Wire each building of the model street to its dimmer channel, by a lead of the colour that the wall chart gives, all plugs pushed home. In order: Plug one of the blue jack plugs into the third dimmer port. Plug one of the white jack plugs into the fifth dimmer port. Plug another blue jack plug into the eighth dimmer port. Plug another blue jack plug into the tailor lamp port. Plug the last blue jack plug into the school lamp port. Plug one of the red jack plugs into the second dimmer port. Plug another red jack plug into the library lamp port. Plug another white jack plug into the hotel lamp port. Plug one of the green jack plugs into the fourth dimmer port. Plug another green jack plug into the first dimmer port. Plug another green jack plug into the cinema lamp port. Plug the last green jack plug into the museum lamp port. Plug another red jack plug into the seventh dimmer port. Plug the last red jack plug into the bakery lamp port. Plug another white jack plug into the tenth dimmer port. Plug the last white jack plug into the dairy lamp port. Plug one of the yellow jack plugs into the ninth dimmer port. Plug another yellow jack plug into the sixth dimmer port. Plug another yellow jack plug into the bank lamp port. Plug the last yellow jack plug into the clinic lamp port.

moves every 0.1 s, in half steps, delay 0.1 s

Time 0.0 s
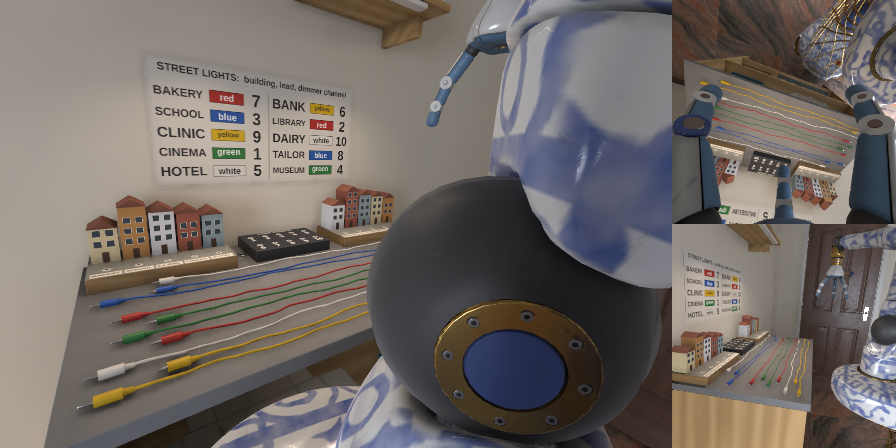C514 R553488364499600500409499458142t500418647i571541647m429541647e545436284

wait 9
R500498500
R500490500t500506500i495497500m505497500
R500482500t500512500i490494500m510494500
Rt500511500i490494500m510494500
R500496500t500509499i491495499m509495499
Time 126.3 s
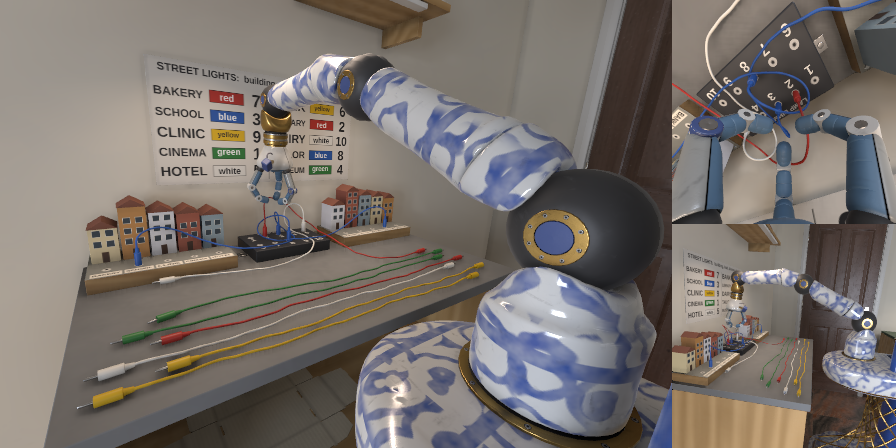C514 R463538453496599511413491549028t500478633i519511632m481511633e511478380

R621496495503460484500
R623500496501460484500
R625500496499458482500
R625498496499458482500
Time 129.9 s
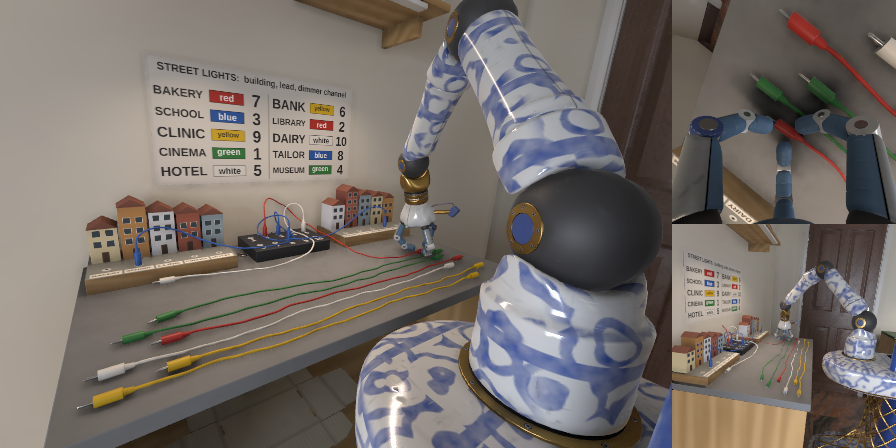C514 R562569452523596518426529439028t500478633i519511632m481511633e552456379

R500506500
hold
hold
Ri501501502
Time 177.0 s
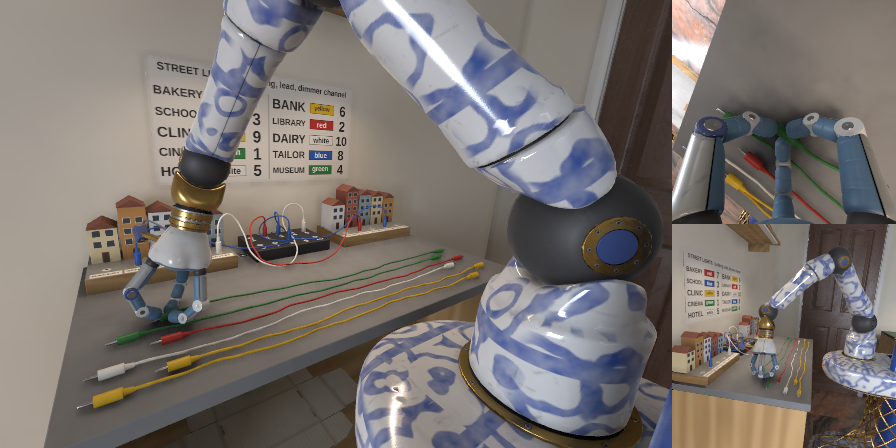C514 R436569359478596480571530564011t500484631i511505631m488506631e498457331

R511468506
R516466511
R518472511t500514490
R514480511
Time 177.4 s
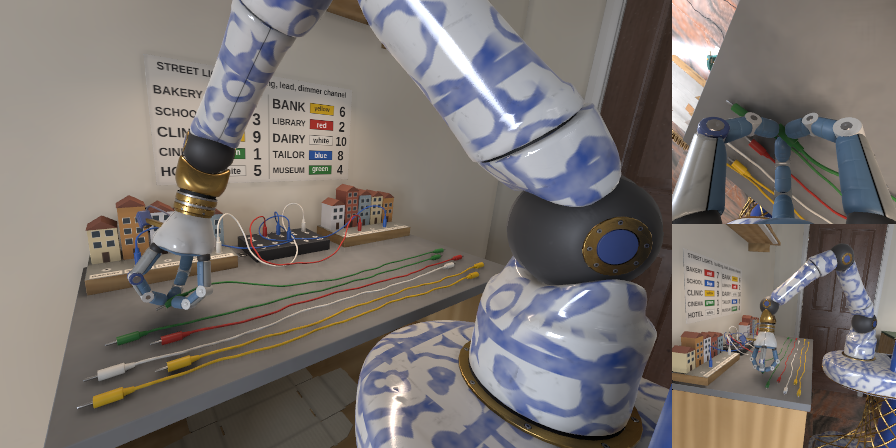C514 R438563361477595481571530564010t500485631i510505631m488505631e501453331

R511486508
hold
hold
hold
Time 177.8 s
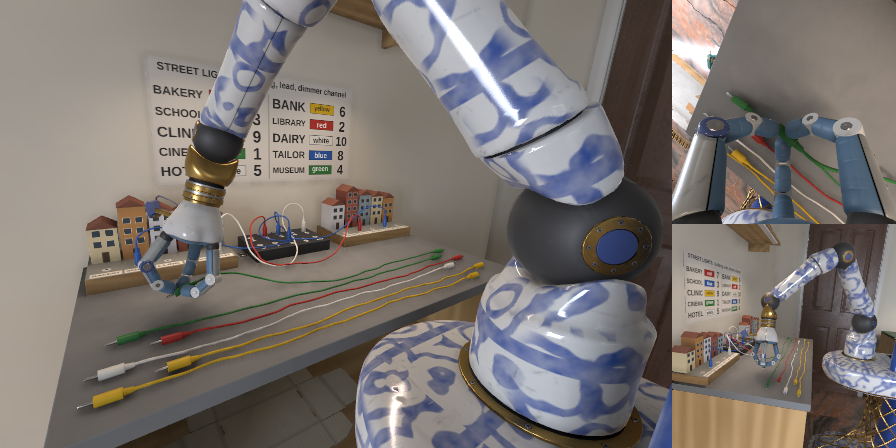C514 R440560362477595481571530564010t500485632i510505631m488505631e504451331

Rt500506506i483491486m518491487
Rt500507506i485492488m515493489
Rt500507504
Rt500507501i484495487m515495489
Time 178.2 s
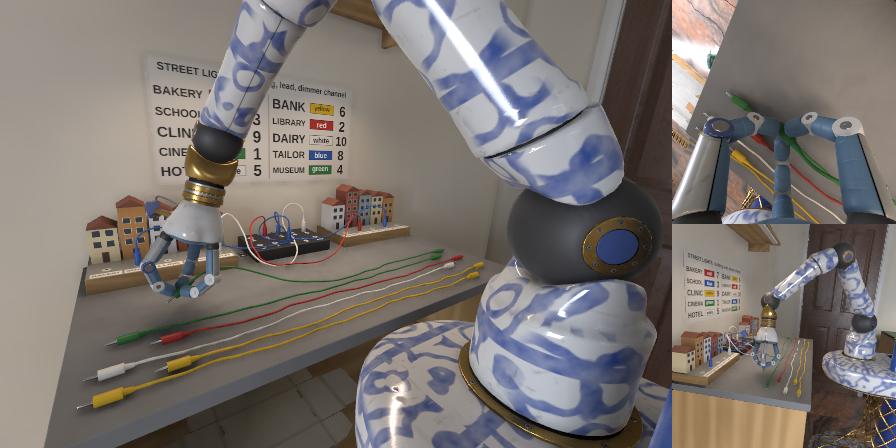C514 R440560362478595480571530564009t500487637i511503632m488504632e503451331

Rt500507500i483495487
Rt500508500
hold
hold
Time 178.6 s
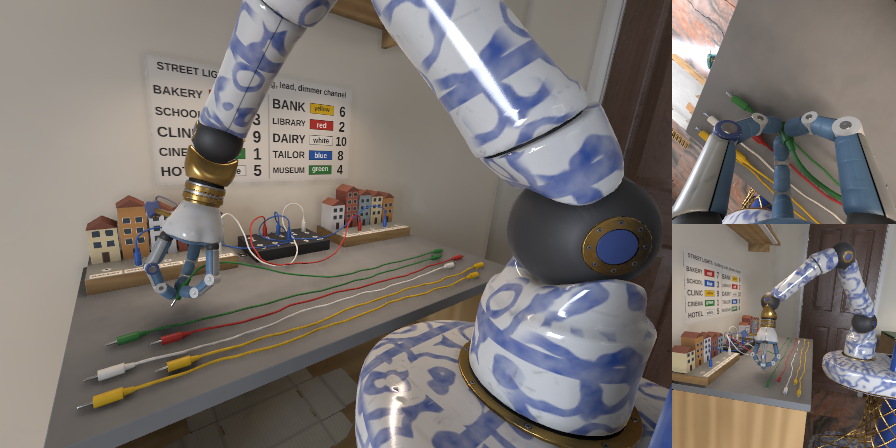C514 R440560362478595480571530564008t500489641i511503632m488504632e503451331

hold
hold
hold
hold
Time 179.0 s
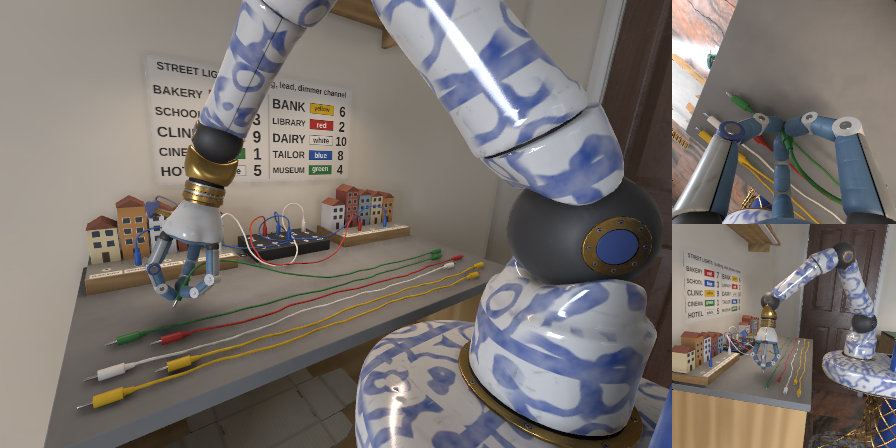C514 R440560362478595480571530564007t500489642i511504632m488504632e503451331

hold
hold
hold
hold
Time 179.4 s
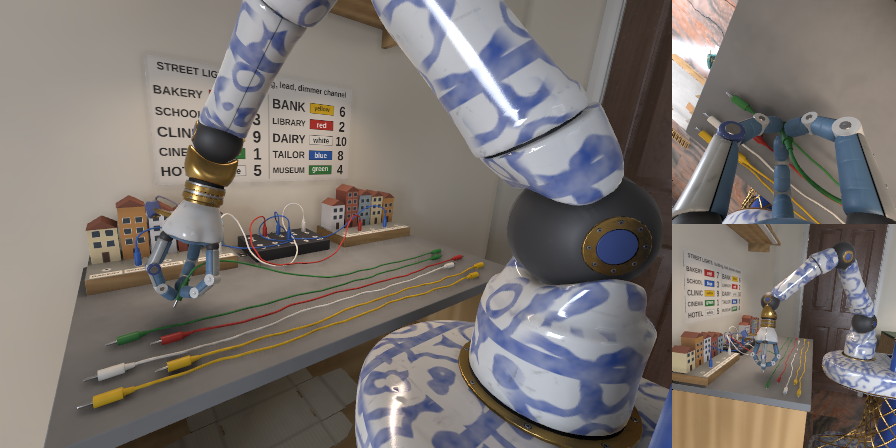C514 R440560362478595480571530564007t500490642i511504632m488504632e503451331

hold
hold
hold
hold
